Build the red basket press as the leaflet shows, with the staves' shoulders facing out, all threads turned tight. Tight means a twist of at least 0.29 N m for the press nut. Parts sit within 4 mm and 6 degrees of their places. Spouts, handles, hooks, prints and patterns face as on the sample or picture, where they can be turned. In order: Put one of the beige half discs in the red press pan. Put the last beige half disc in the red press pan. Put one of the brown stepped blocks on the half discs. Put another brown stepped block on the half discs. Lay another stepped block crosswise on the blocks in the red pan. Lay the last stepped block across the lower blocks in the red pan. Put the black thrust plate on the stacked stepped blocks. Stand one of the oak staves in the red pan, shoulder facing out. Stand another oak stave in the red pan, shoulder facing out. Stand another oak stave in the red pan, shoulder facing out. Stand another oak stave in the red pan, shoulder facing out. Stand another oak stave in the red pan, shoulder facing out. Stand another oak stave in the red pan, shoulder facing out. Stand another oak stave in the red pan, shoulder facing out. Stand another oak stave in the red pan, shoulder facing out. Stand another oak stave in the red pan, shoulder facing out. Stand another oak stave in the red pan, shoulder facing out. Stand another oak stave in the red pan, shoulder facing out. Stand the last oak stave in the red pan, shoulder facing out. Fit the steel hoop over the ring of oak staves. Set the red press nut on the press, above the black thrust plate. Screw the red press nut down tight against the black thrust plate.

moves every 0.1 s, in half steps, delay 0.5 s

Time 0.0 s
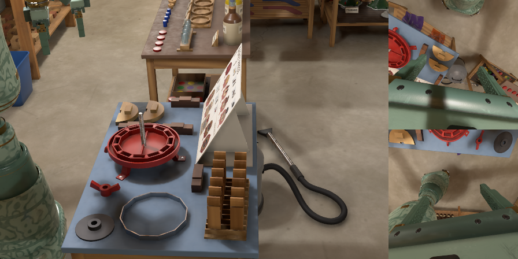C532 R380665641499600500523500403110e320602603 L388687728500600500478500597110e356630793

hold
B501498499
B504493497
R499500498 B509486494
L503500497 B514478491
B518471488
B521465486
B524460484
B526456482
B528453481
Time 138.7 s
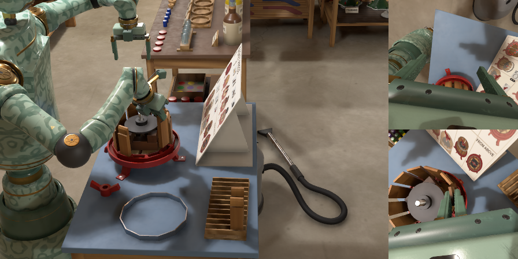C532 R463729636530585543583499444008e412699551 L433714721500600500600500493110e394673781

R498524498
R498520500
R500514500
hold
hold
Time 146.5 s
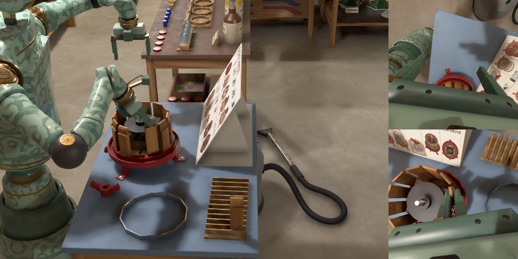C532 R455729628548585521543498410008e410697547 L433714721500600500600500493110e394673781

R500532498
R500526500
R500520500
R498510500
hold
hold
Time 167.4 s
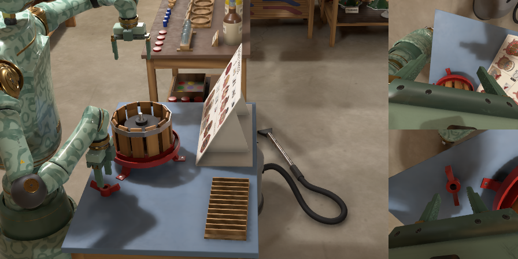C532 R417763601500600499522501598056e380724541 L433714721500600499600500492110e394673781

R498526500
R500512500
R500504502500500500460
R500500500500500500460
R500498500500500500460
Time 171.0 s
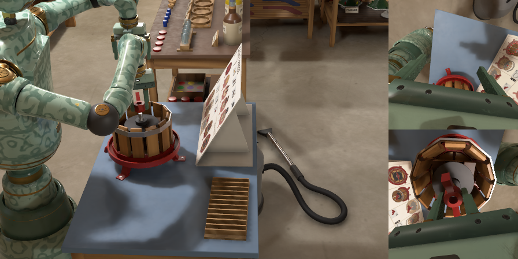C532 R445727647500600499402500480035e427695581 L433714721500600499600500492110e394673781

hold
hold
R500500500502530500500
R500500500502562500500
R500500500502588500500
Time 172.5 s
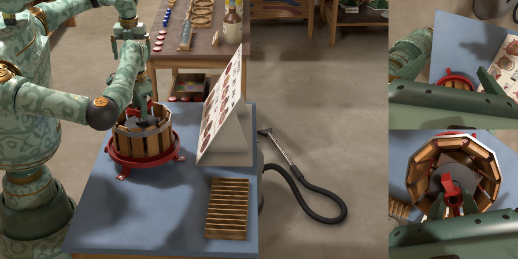C532 R445732647501600499449501586035e428688578 L433714721500600500600500492110e394673781

R498500502500608500500
R498500502500604500500
R498500502500596500500
R498500502500580500500
R498500502500560500500
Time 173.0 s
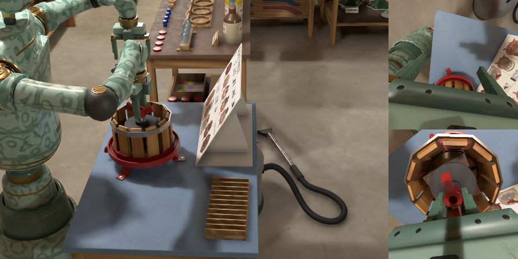C532 R445732647500600498542502591035e429680578 L433714721500600500600500492110e394673781

R498500502500534500500
hold
hold
hold
R498500502500498500511
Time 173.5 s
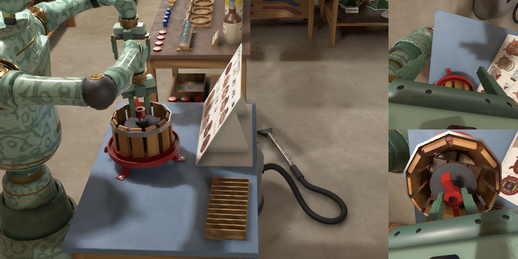C532 R445733647500600498594501535035e429671578 L433714721500600500600500492110e394673781

R498498502
R498490502
R498482500
R498472500
R496466501
R488472498
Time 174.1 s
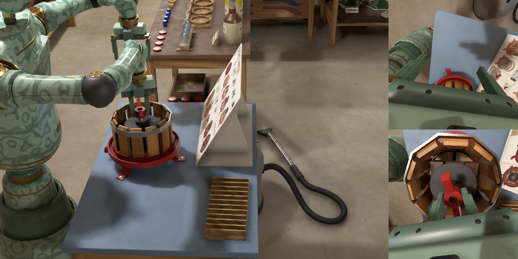C532 R445733647500600498598501520044e429669578 L433714721500600499600500492110e394673781

R475488494500500500460
R463500494500500500460
R455504497500498500468
R465502508500494500500
R481502519500490500500
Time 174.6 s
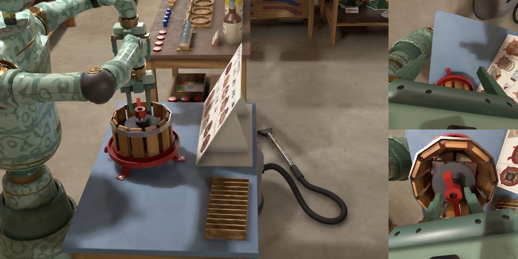C532 R445727647500600498598500520046e429666578 L433714721500600499600500492110e394673781

R497500533500486500500
R511500541500484500500
R534500545500486500500
R555500542500486500500
R574500516500486500500
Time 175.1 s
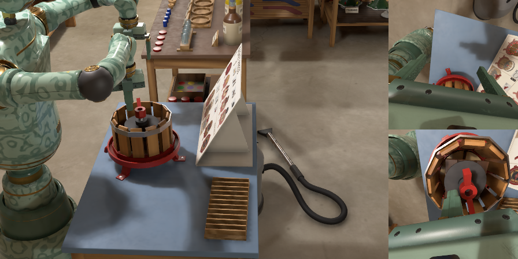C532 R436727647500600498598500522000e428664576 L433714721500600499600500492110e394673781

R579500485500486500500
R563500451502486500500
R539500429502486498500
R507500420500486498500
R477500423500486498500
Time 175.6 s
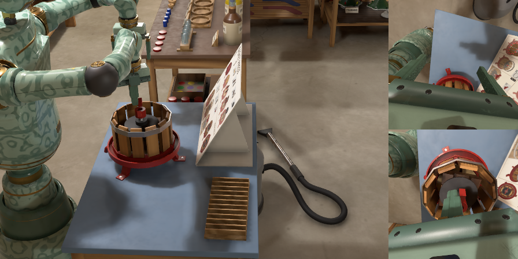C532 R442727657500600498594501534000e430666587 L433714721500600500600500492110e394673781

R446502442500486500500e481510432
R426502465500486500500
R419502499498486500500
R424500531498486500500
R443500560498486502500
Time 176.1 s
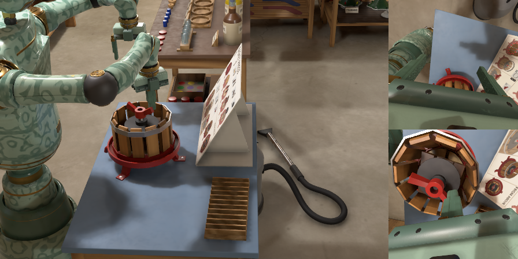C532 R455727645500600498589501546000e429670578 L433714721500600499600500492110e394673781

R470500576500486502500
R507500578500486502500
R537500567500486500500
R559500541500486500500
R567500515502486500500
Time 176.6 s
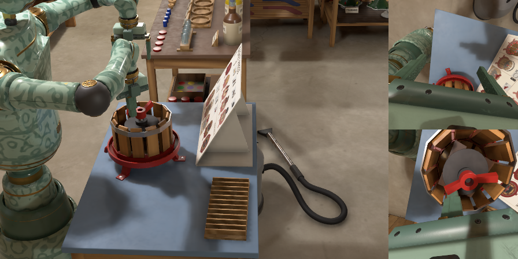C532 R438728639501600498582500557000e426670569 L433714721500600499600500492110e394673781

R549500500
hold
hold
hold
R527500481500494498500
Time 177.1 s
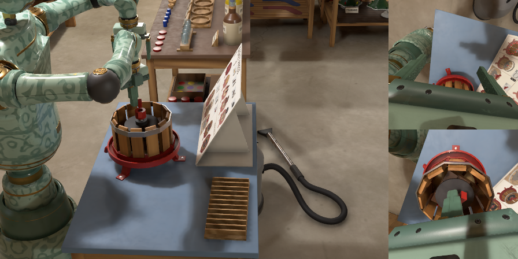C532 R441728656500600497574502567000e431671586 L433714721500600499600500492110e394673781

R550500459500488498500
R546500436500486498500
R520502424500486500500
R484500426500484500500
R451500437500484498500
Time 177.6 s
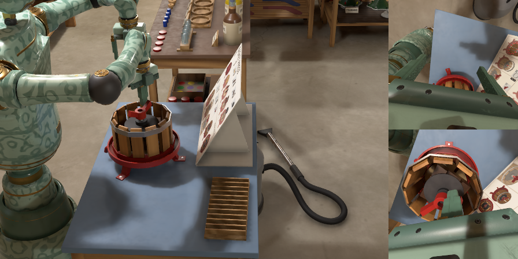C532 R448728656500600498572501570000e431673587 L433714721500600499600500492110e394673781

R429500465500486498500
R418502493498486500500
R424502529498486502500
R440500554498486502500e515500544
R467500574500486502500
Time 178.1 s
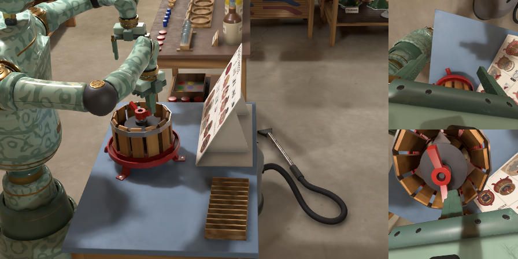C532 R454728641501600498563501578000e428675574 L433714721500600499600500492110e394673781

R499500581500486502500
R534502572500486500500
R559500553500486500500
R575500522502486500500
R580500491502486500500
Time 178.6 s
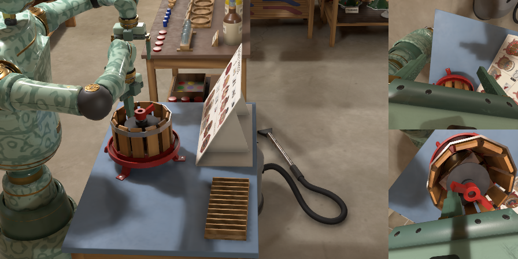C532 R437729642501600498552501585000e427674571 L433714721500600499600500492110e394673781

R570500458502486498500
R548500435502486498500
R516500421500486498500
R485500419500486498500
R453500435500486498500
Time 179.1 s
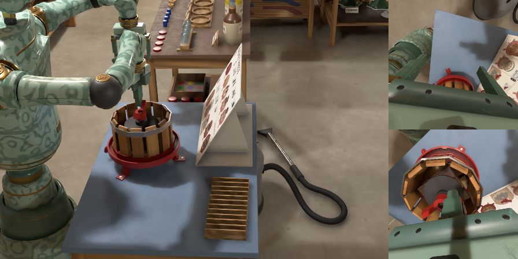C532 R445729657500600498541502591000e431677587 L433714721500600499600500492110e394673781

R430500457500486500500
R419502491498486502500
R421502523498486502500e503502508
R438502553498484502500
R461500573500484502500
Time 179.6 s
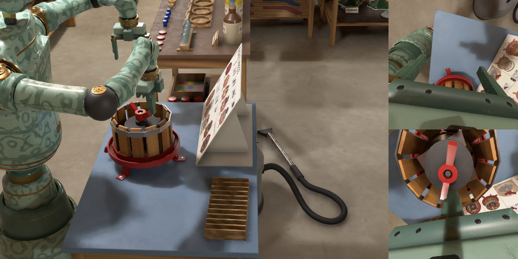C532 R454729642501600498529501596000e428680575 L433714721500600499600500492110e394673781

R497500580500486500500
R527500577500488500500
R556500556500492500500
R574500529
R580500493
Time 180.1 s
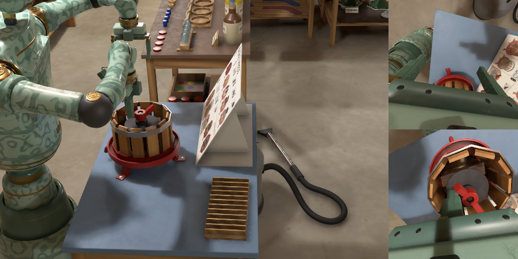C532 R437730642501600498516501599000e427680571 L433714721500600499600500492110e394673781

R573500462
R548500435
R518500426
R491500435
R478500451
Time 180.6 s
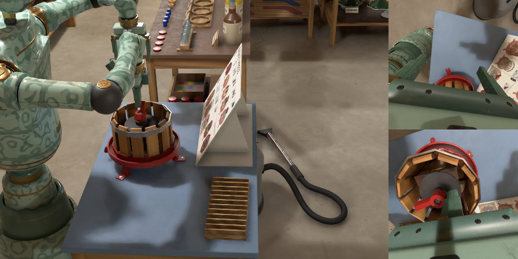C532 R445730657501600498507502600000e431681588 L433714721500600499600500492110e394673781

R475500470e488508465
R479500481
R484500488
R485500492
R485500494
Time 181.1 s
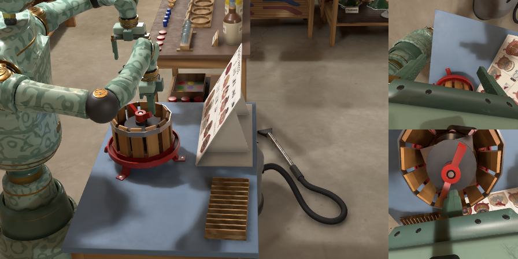C532 R454730643501600498507501600000e428682577 L433714721500600499600500492110e394673781

R485498494
hold
hold
hold
R490500500
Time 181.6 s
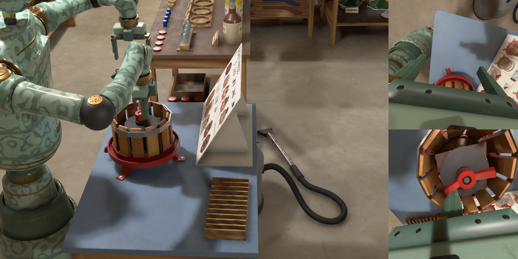C532 R450730638501600498507502600000e427683571 L433714721500600499600500492110e394673781

R486500498
R486500498
hold
hold
R499496504
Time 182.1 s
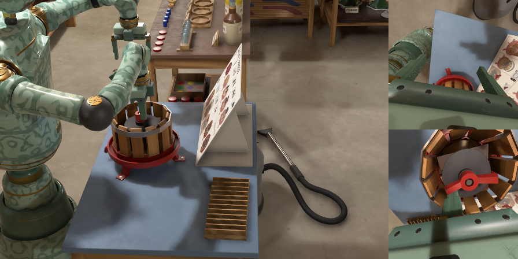C532 R449730638502600498507502600000e426683570 L434714721500600499600500492110e394673781

R509490507
R509466505
R501444494
R480436465
R461442433
R444456406
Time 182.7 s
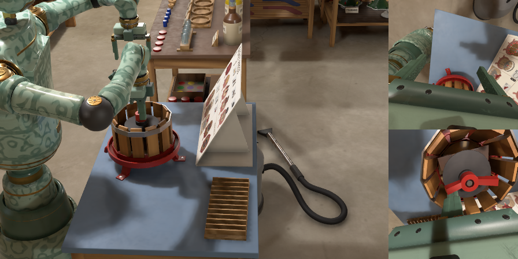C532 R448730638501600498507502600000e426683570 L433714721500600499600500492110e394673781

R436468393500500500540
R433478385500500500540
R433482385498500500540
R436486393498500502540
R445488408498500502540
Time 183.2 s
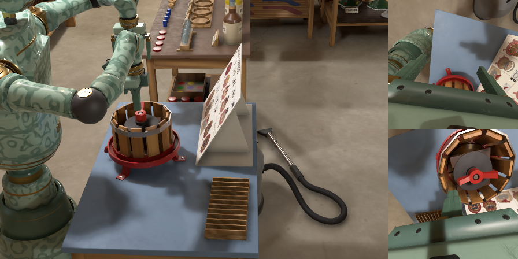C532 R446718632502600498507501600000e424674564 L433714721500600499600500492110e394673781

R461490431498500502540
R475494457498500502530
R487498480
hold
hold
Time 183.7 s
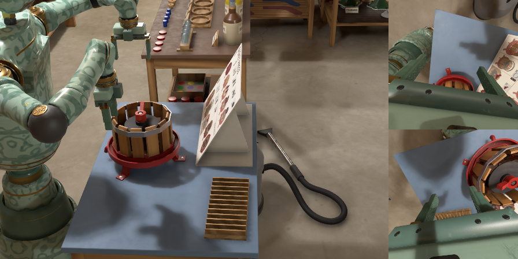C532 R428712601502600499507501600080e404670537 L433714721500600499600500492110e394673781

hold
hold
hold
hold
hold
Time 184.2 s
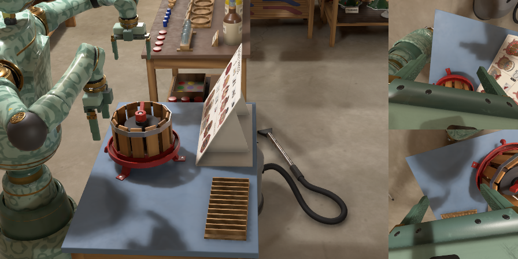C532 R423711593501600499507501600110e393670530 L433714721500600499600500492110e394673781

hold
hold
hold
hold
hold
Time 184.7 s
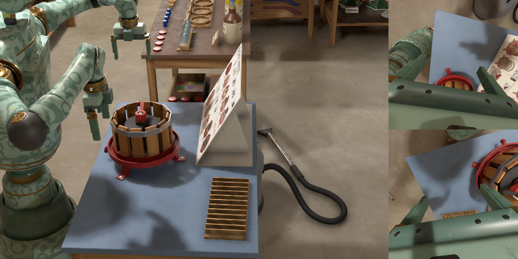C532 R423711593501600499508501600110e393670530 L433714721500600499600500492110e394673781

hold
hold
hold
hold
hold
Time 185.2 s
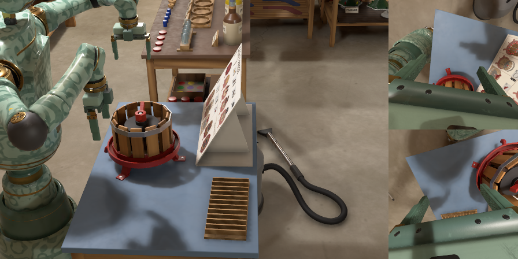C532 R423711593501600499508501600110e393670530 L433714721500600499600500492110e394673781

done
